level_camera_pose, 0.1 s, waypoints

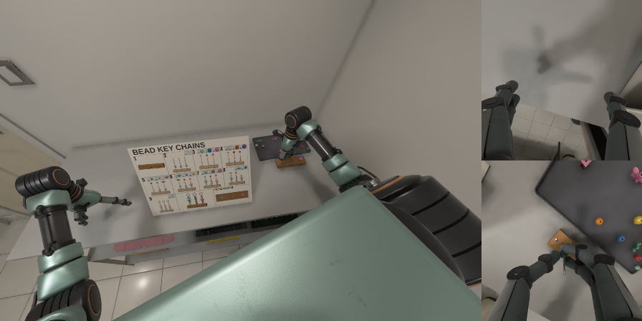R 207 617 462, 0 100 0, 59 0 81, 3, tips 0 -11 146, 12 10 147, -12 9 147. L -512 610 198, 0 100 0, 90 0 44, 126, tips 0 75 145, 12 -74 147, -12 -74 147. Base. Camera 1486, 0 81 58, 100 0 0
R552654366500600500559500581003t500500500i500500500m500500500 L372652300500600500590500544126t500500500i500500500m500500500 B500500500

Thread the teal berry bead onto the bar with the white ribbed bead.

R552655365500600500559500581000t500502500i500498500m500498499 B500499500
